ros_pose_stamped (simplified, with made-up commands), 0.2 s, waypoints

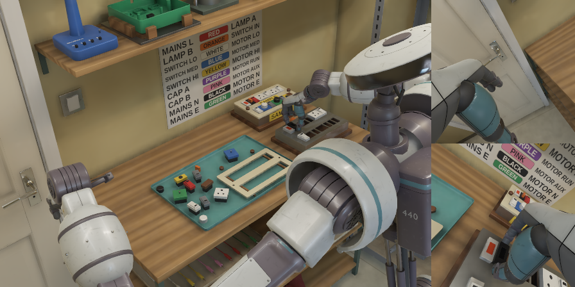R 738 -464 81, -1 0 -100, 100 -1 -1, 25, tips 22 26 153, 22 86 155, 9 56 79. L 589 575 288, 0 0 -100, -100 0 0, 119, tips 21 14 152, 30 -130 154, 6 -130 154. Base. Camera -496 923 1249, 65 -51 -56, -65 -76 -5
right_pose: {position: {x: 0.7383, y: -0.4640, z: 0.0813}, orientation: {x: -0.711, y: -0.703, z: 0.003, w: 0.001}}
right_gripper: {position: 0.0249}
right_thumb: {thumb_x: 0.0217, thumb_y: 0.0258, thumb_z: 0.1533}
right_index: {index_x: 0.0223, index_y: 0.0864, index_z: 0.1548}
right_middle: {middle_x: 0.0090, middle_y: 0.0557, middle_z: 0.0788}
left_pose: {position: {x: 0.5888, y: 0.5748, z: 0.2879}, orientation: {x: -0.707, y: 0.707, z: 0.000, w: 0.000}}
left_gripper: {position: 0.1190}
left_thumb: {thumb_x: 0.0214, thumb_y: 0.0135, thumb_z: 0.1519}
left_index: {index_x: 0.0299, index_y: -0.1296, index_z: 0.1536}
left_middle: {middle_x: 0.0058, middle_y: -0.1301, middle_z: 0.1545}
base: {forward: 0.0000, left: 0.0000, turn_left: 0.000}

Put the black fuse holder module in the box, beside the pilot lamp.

right_pose: {position: {x: 0.7384, y: -0.4641, z: 0.0812}, orientation: {x: -0.711, y: -0.703, z: 0.003, w: 0.001}}
right_gripper: {position: 0.0113}
right_thumb: {thumb_x: 0.0216, thumb_y: 0.0247, thumb_z: 0.1533}
right_index: {index_x: 0.0223, index_y: 0.0874, index_z: 0.1548}
right_middle: {middle_x: 0.0090, middle_y: 0.0559, middle_z: 0.0789}
left_pose: {position: {x: 0.5888, y: 0.5751, z: 0.2880}, orientation: {x: -0.707, y: 0.707, z: 0.000, w: 0.000}}
base: {forward: -0.0001, left: 0.0001, turn_left: 0.000}
